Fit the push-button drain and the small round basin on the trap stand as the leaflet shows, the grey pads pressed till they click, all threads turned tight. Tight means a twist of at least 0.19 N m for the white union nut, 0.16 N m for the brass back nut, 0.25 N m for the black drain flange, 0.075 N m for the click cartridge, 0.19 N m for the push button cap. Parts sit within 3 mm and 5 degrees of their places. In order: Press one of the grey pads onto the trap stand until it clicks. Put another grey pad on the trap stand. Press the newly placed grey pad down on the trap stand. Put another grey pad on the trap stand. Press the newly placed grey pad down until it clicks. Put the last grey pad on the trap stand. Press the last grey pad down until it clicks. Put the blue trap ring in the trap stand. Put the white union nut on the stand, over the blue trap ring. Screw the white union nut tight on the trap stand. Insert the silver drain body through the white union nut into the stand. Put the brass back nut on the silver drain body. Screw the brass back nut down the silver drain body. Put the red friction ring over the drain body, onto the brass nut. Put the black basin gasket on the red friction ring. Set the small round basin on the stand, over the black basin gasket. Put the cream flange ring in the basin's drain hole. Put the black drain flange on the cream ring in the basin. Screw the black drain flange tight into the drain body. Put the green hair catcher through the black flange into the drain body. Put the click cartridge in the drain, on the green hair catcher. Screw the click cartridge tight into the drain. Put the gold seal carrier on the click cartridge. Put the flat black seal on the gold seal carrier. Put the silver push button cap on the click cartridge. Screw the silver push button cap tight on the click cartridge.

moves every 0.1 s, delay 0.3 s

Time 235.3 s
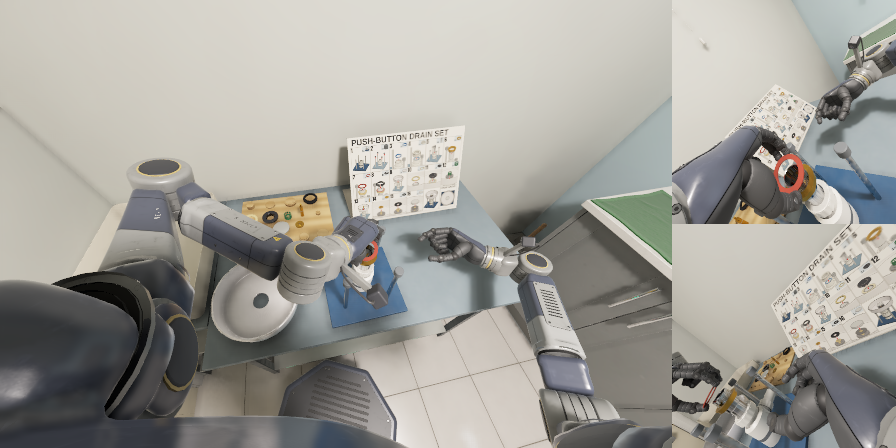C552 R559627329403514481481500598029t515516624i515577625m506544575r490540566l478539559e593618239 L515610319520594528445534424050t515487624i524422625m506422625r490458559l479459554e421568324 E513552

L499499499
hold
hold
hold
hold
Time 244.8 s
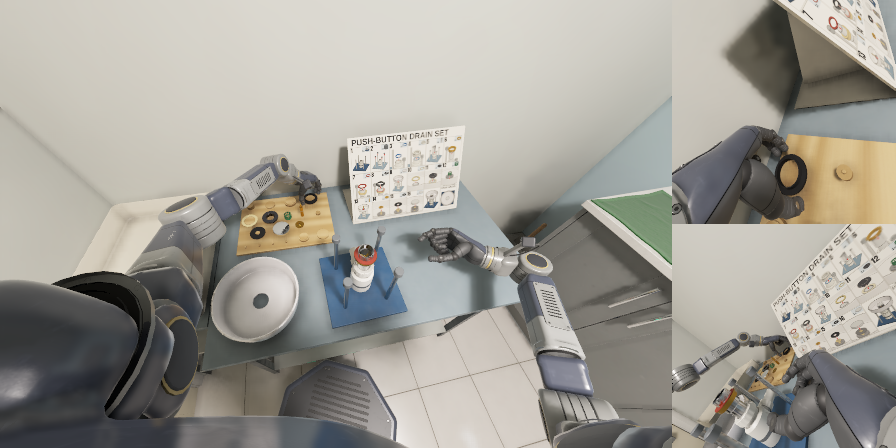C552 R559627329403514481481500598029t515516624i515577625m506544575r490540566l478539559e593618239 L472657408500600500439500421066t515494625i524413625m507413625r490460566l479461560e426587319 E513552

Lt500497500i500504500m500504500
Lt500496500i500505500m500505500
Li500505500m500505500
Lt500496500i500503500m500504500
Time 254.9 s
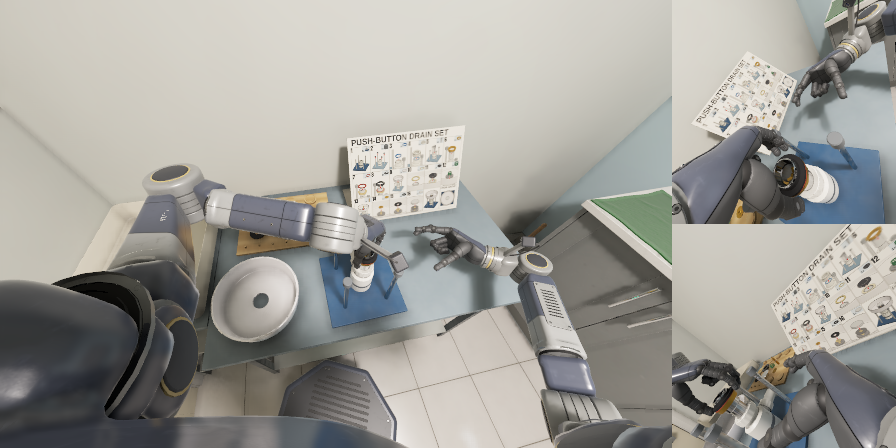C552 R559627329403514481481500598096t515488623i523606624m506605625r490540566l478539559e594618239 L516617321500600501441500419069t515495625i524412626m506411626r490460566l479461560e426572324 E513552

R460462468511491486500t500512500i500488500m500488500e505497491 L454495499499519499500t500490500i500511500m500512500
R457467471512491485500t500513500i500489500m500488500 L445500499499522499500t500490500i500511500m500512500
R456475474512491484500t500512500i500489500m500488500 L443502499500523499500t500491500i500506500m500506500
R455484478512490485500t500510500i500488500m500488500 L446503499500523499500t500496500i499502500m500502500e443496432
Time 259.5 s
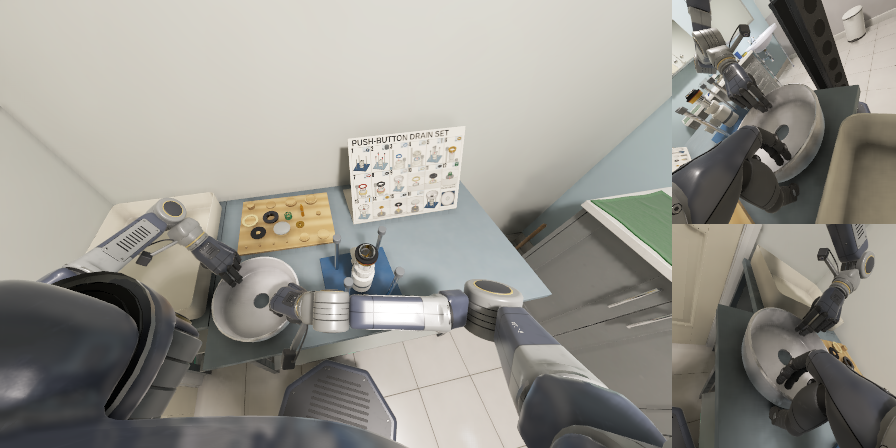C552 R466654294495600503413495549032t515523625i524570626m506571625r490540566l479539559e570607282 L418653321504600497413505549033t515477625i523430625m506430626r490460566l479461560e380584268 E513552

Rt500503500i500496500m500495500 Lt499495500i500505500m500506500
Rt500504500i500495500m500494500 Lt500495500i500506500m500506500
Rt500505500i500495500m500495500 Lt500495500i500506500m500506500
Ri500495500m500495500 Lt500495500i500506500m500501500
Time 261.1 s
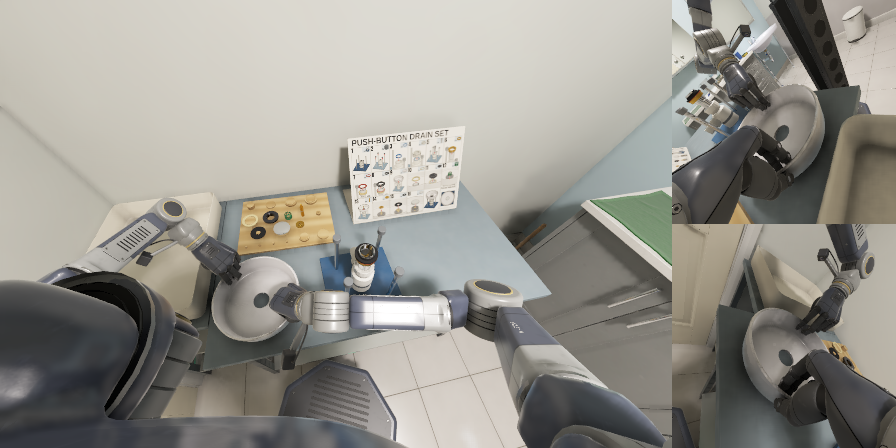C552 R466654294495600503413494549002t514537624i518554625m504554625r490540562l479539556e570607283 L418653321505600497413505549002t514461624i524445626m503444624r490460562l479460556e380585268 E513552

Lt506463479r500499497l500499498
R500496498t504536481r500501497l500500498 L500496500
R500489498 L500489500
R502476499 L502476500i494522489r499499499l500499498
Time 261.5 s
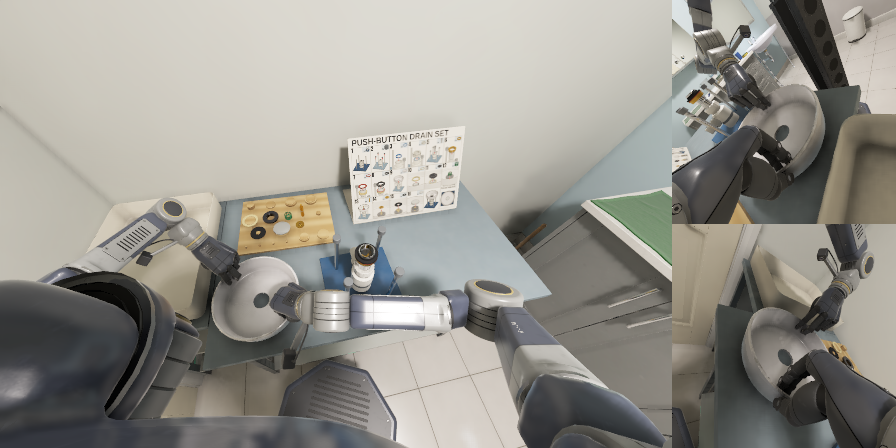C552 R466653294495600503413494549002t515537624i522554625m507554625r491540559l479540553e570607282 L418653321505600497413506549002t515461624i524445626m503444624r490460559l479460554e380584268 E513552

R507463499500500500500i496481491r499501499l500501499e503484513 L507463499
R512453499e505479515 L511452499e494480502
R514450500e506478514 L513449500t505463479r500499499e494478504
R514451500r500502499l500501500e505478514 L513450501e495479506
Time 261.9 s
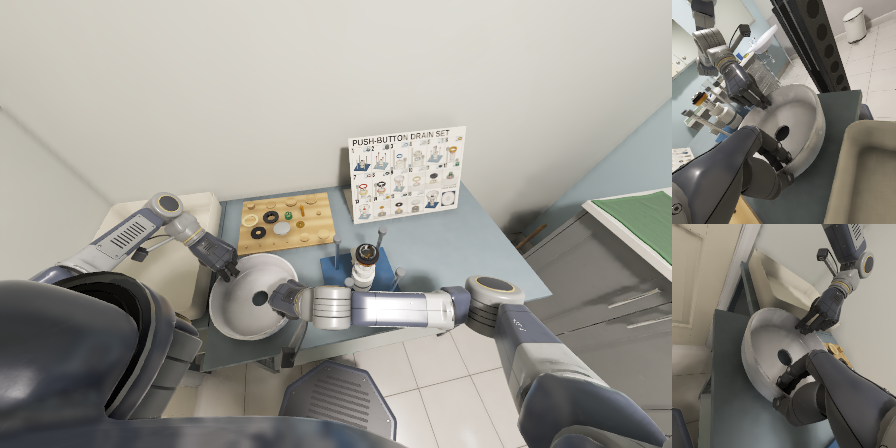C552 R467647294495600503413495550002t516537624i523554626m507554625r491541557l479540552e571606283 L419647321505600497413506549002t515461624i525445626m503444625r490459557l478459552e380583267 E513552

R513453500i498480490e504477514 L513451501e496479507
R513453501e503476513 L513451501e497478508
R513452501e503475512 L513451501e497478510
R516454501e505476510 L515453501e499479511
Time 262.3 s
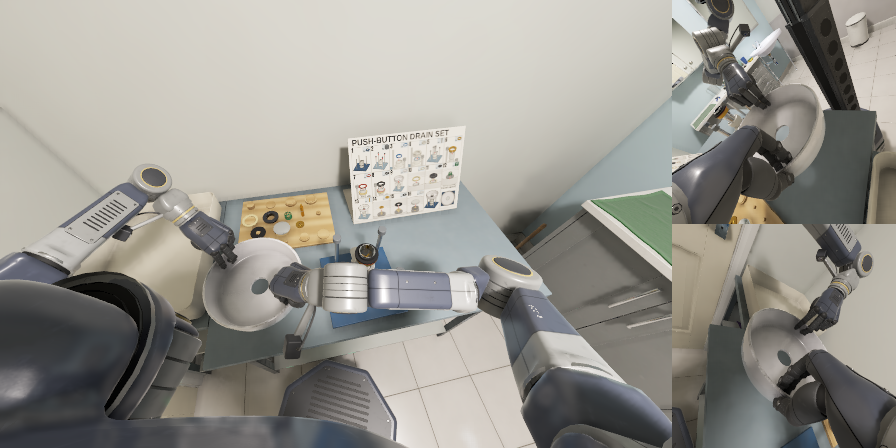C552 R472626295495600503413494550002t515538624i521555626m507554625r490543556l478542551e573597289 L424626322505600497413505549002t515461624i525445626m504444625r490458556l478458551e377574268 E513552

R519459501e509478507 L518457501e501480514
R525466502e516484501 L524465503e502483517
R531474504t503536481e524491494 L531473504e504487521
R538483505e532497486 L537482506e508491525
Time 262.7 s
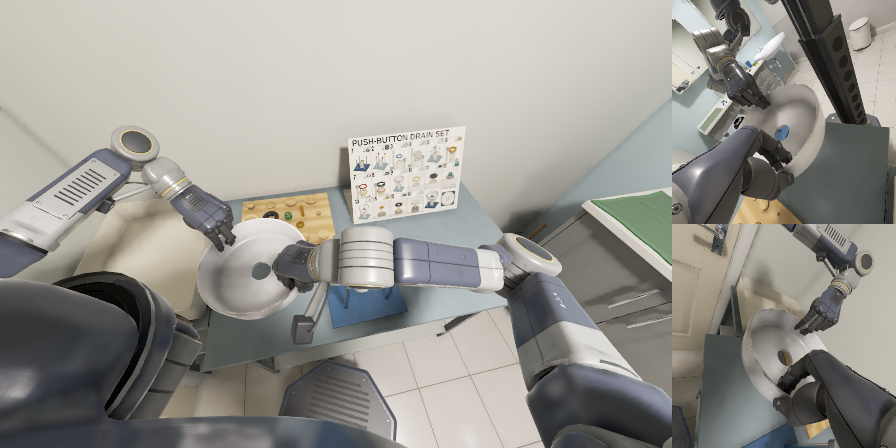C552 R478607296495600503413494550002t515538624i521554625m507554625r490543556l478542551e575587294 L430607323505600497413505549002t515461624i525445626m504444625r490458556l478458551e376565271 E513552

R543491506e537503478 L543489507e510493529
R547495506e539508471 L546493507i493523488r500499500e513495532
R548496507e538510467 L547495507e516496533
R548497506e533510465 L547496507e519496534
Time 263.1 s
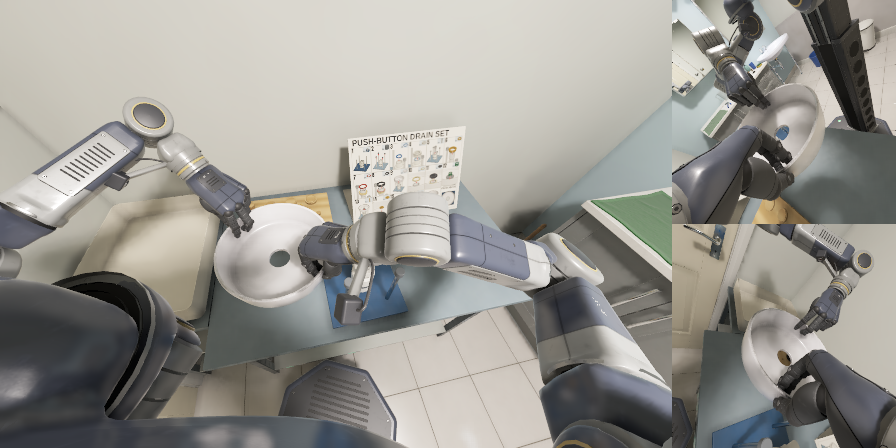C552 R492598298495600503413494549001t515538624i521555626m507554625r490543556l478542551e586583291 L444598325505600497413505549002t515461624i525445626m504444625r490458556l478458551e378560280 E513552

R548497506e529510463 L547496507e522495534
R547497506e524509464 L546496507e524495534
R546498507t502535481m498482489e519508466 L545497507e526495532
R542500506e515508469 L541499506e525496528
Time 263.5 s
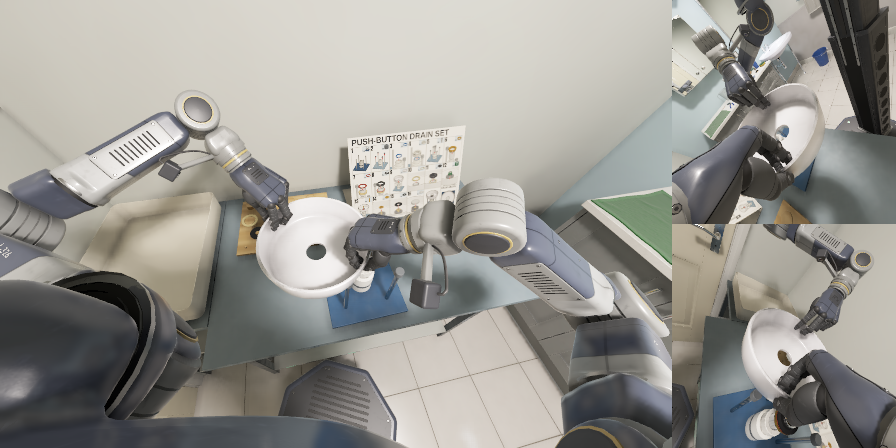C552 R512597302495600503413494550002t515538624i521555626m507554625r490543556l478542551e601587276 L465597329504600497413505550002t515461624i525445626m503444625r490457556l478458551e385558294 E513552

R536501505e510507474 L535501506e523498523
R529504503e506507479 L528503505e520500519
R523506503e504507483 L522505503e517502515
R515505501e502506489 L514505502e512502510
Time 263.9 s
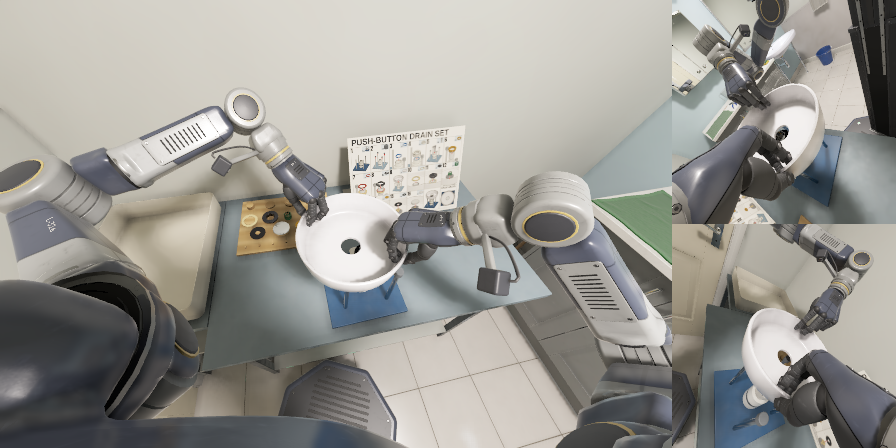C552 R531597305495600503413494549001t514538624i521555625m505554625r490543556l478542551e609592260 L483597332504600497413505549002t515461624i525445626m503444625r490457556l478458551e395556307 E513552

R506502500e501501497 Le506500505
R501499499e501499501 L500498499
Re502497502
Lt504463479i493524487
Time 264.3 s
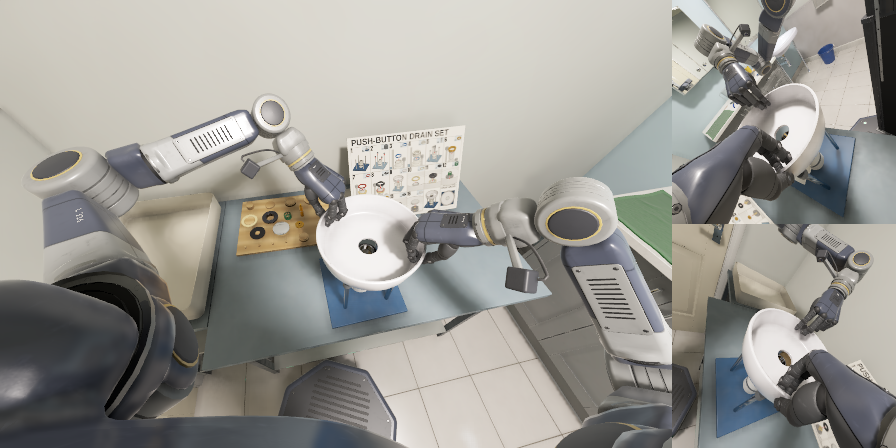C552 R540600306495600503413494549001t514538624i521555625m505554625r490543556l478542551e611596251 L492600334504600497413505549002t515461624i525445626m503444625r490457556l478458551e402557313 E513552

hold
hold
hold
hold
hold
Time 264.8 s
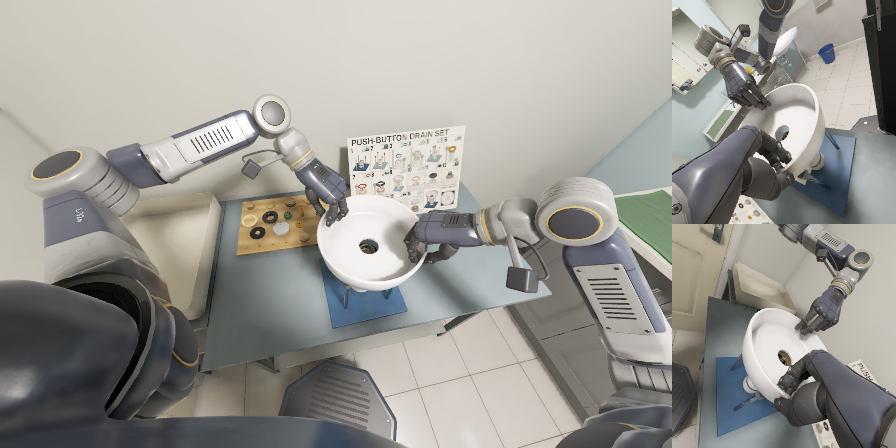C552 R540600306495600503413494549001t514538624i521555625m505554625r490543556l478542551e611595251 L492600333505600497413505549002t514461624i524445626m503444625r490457556l478458551e402557313 E513552

R498502498t502535482 L497502499
R498506498 L497506499
R498507499 L497506499
R499506499 L498505499
R500505499 L498505499
R500504498 L499504499
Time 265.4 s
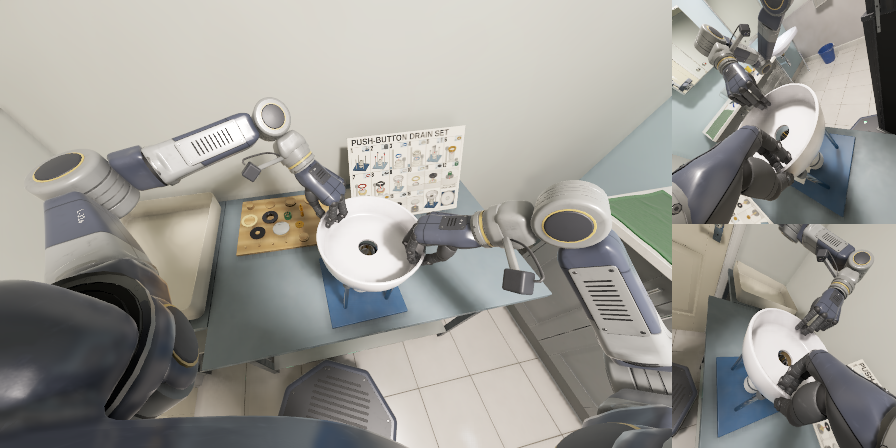C552 R539602306495600503413494549002t514538624i521555625m505554625r490543556l478542551e611597250 L492602333505600497413505549002t514461624i524445626m503444625r490457556l478458551e402558313 E513552

R500504498 L499503499
R500504499 L498503499e500500500
R499502499 L498501499e500499500
Le501499501
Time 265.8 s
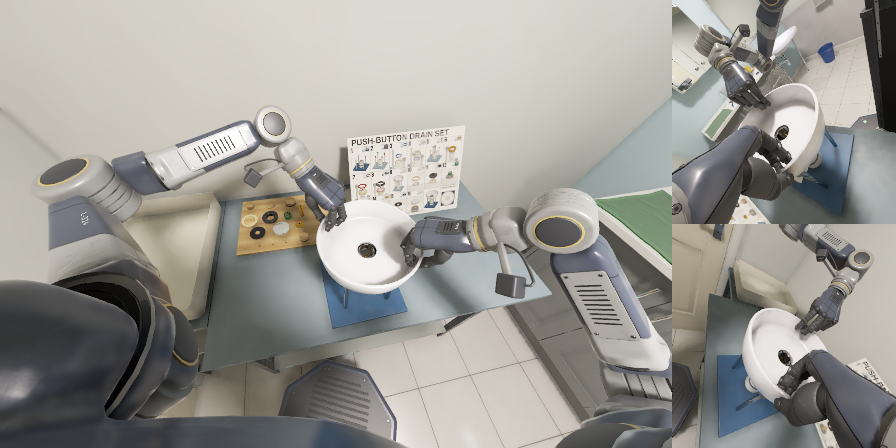C552 R539605306495600503413494549002t514538624i521555625m505554625r490543556l478542551e610599249 L492605333505600497413505549002t514461624i524445626m503444625r490457556l478458551e402560313 E513552

Li494525487
hold
R500499499 L499499500
Rt501535481i498481491m500483490
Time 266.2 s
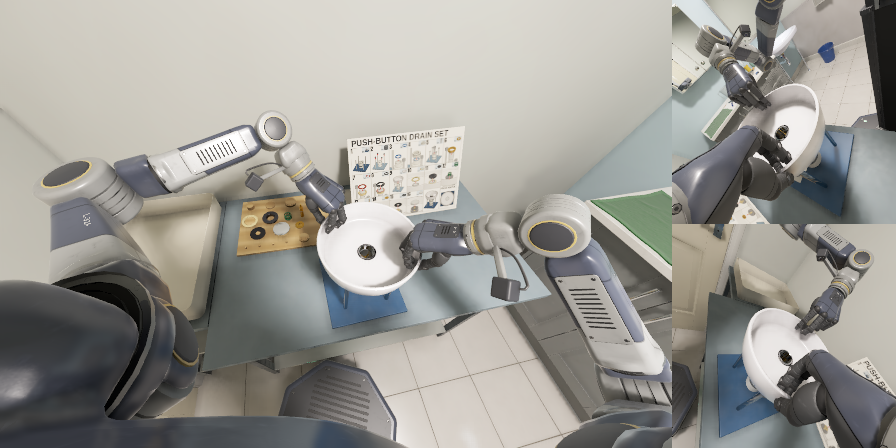C552 R539607306495600503413494549002t514538624i521554625m505554625r490543556l478542551e609600248 L492607334505600497413506549002t514461624i524445626m503444624r490457556l478458551e402561313 E513552

hold
hold
Ri495485494
Ri495487494m499483490
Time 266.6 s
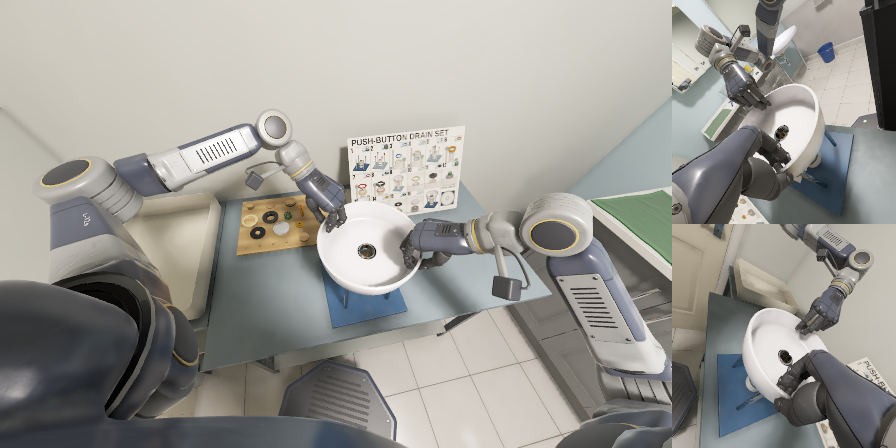C552 R539606307495600503413494549001t514538624i524554625m505554625r490543556l478542551e609600248 L492606334505600497413506549002t513461624i523445626m503444625r490457556l478458551e402560313 E513552

Ri495485494
R499501499t500527488i497487495m499486493 L499501500t503471486i497519491m502514493
Rt500510497i499495499m500495498 Lt501490496i499507497m501504498
R500501499t501499500i500501500m502501500 Lt500501500i501499500m499499500
Rt501498500i500502500m502502500 Lt501502500i502498500m498498500
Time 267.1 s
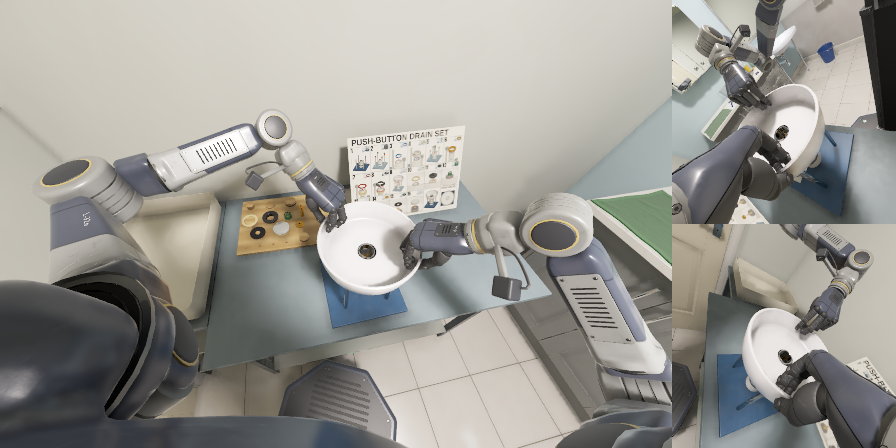C552 R539606306495600503413494550002t514538624i524555626m505554625r490543556l478542551e609600248 L492606334505600497413505550002t513461624i523445626m503444625r490457556l478458551e402560313 E513552

Rt501497499i500503499m501503499 Lt500503500i501497500m499497500
Rt500496500i500504500m501504500 Lt500504500i500497500m499496500
Rt500490500i500513499m501513500r500498504l501498502 L499500499t501511500i501487499m500487500r500501502l500500503
Rt501491500l501497503 Lm502487500r500502506l500501503
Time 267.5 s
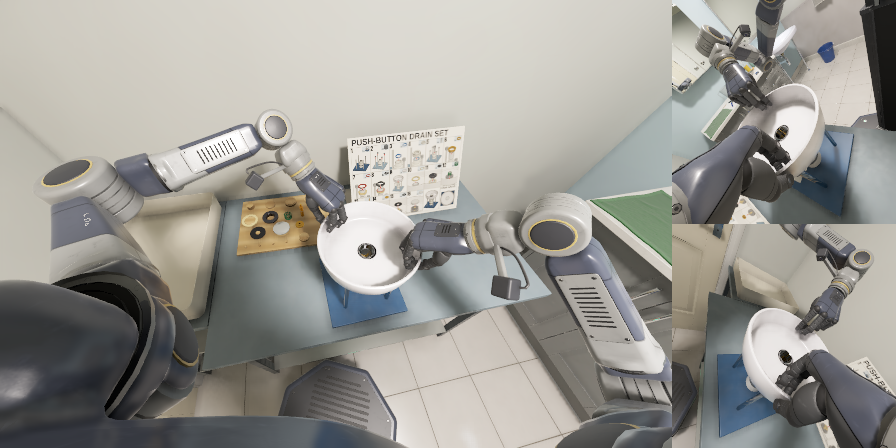C552 R539606307495600503413494550006t514535624i524557626m505556625r490543556l478542551e609600248 L492606334505600497413505549006t513463624i522443626m503442625r490457556l478458551e402561313 E513552

Rt501494500i499507499m500508500r500498507l501498506 Li501492499m503493500r500501504l501502506
Rm500502500r500500504l500499505 Lt501503500i501499500m503501500l500501504
Ri500499500r500500502 Lr500500502l500500503
Rr500500502l500500502 Ll500500502
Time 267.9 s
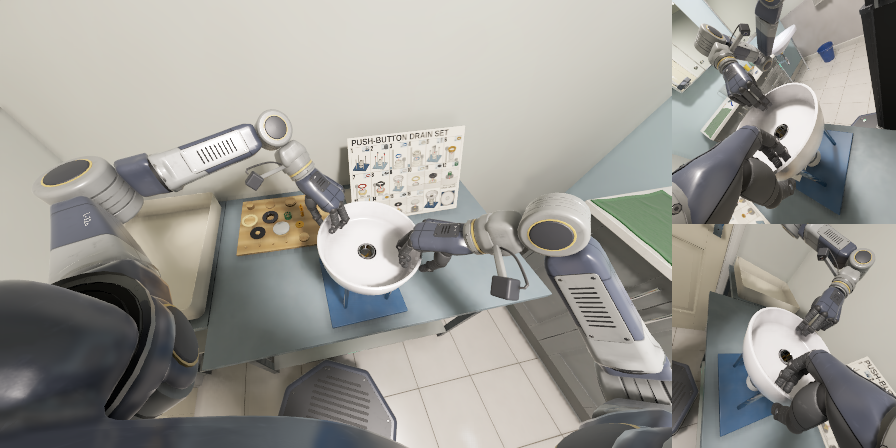C552 R539607306496600503413495550024t514527624i524567625m506567625r490542559l479540553e609600248 L491607334504600498413505549025t514472624i523432625m503431625r490458559l478459553e402561313 E513552

Rl500500502 Lr500500502
Rr500500502 Lr500500502
Rr500500502 Lr500500502l500500501
Lr500500502
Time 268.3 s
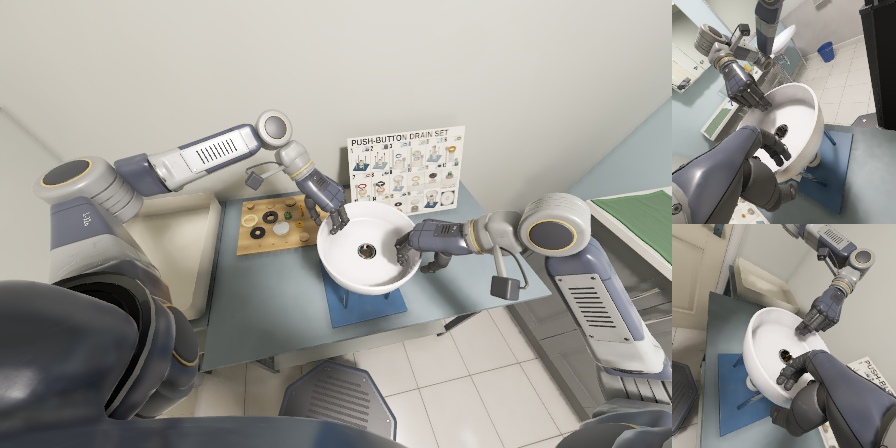C552 R539607307495600503413495550028t515525624i524568625m506569625r490541563l479539558e609600248 L491607334504600498413505549028t515475624i524431625m506432625r490459562l478460558e402561313 E513552

Rr500499501
Lr500501501l501501501
L499500499r500501501
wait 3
R500485499 L500486498
R500470499 L499472499
R500456499e511467524 L494465502500496500500e497480497
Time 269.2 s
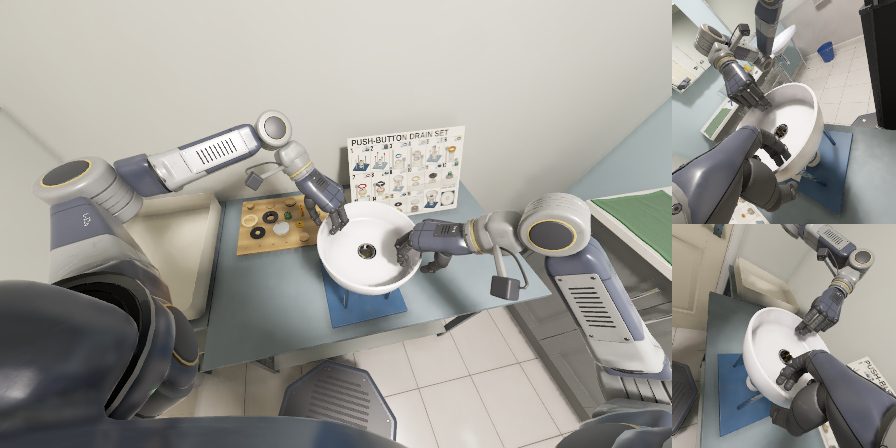C552 R539607307495600503413495550028t515525624i524568625m506569625r490540566l478539559e609600248 L491607334504600498413505549028t515475624i524431625m506432625r490460566l479461560e402561313 E513552

R499447499e511458528 L485467508500491500500t500505500i500496500m500495500e490478491
R499440498e507454529 L469482518500481500500t500513500i500487500m500487500e478488480
R499438498e504452527 L455500526499472501500t500519500i500481500m500481500e469498471
R498438499e501451523 L450512528499469501500e471503466
